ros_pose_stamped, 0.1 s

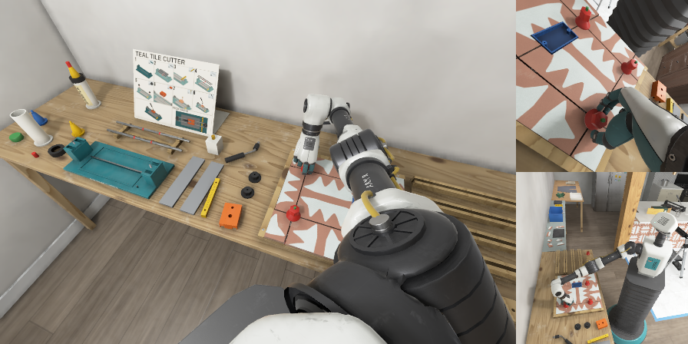R 380 -573 51, 16 -22 -96, -56 78 -28, 39, tips 15 19 124, 24 73 125, 6 74 125, -10 40 66, -21 39 59. Base. Head -40 50. Camera 51 -56 707, 49 -41 -77, -64 -77 0
pose: {position: {x: 0.3798, y: -0.5730, z: 0.0511}, orientation: {x: -0.306, y: 0.942, z: -0.134, w: 0.044}}
gripper: {position: 0.0391}
thumb: {thumb_x: 0.0150, thumb_y: 0.0194, thumb_z: 0.1245}
index: {index_x: 0.0241, index_y: 0.0735, index_z: 0.1251}
middle: {middle_x: 0.0061, middle_y: 0.0736, middle_z: 0.1255}
ring: {ring_x: -0.0098, ring_y: 0.0403, ring_z: 0.0658}
little: {little_x: -0.0213, little_y: 0.0394, little_z: 0.0593}
base: {forward: 0.0000, left: 0.0000, turn_left: 0.000}
head: {pan: -0.699, tilt: 0.871}

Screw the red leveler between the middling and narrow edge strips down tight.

pose: {position: {x: 0.3786, y: -0.5744, z: 0.0508}, orientation: {x: -0.551, y: 0.823, z: -0.118, w: 0.075}}
gripper: {position: 0.0394}
thumb: {thumb_x: 0.0152, thumb_y: 0.0189, thumb_z: 0.1247}
index: {index_x: 0.0241, index_y: 0.0733, index_z: 0.1252}
middle: {middle_x: 0.0061, middle_y: 0.0735, middle_z: 0.1255}
ring: {ring_x: -0.0099, ring_y: 0.0403, ring_z: 0.0654}
little: {little_x: -0.0217, little_y: 0.0394, little_z: 0.0589}
base: {forward: 0.0000, left: 0.0002, turn_left: 0.000}
